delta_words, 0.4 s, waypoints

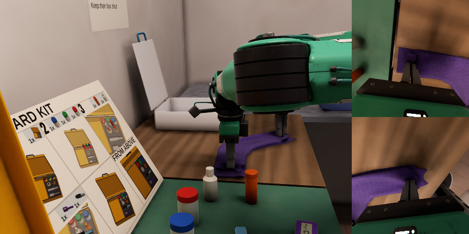R 319 376 1071, 0 100 0, 93 0 37, 2. L 124 376 850, 0 100 -1, 22 1 98, 4. Base. Camera 1223, -2 28 96, 100 6 0

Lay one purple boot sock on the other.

R right 7 down 13 away 2 tipaway 0 open 25 L down 12 near 7 tipaway 0 open 24 B500500500
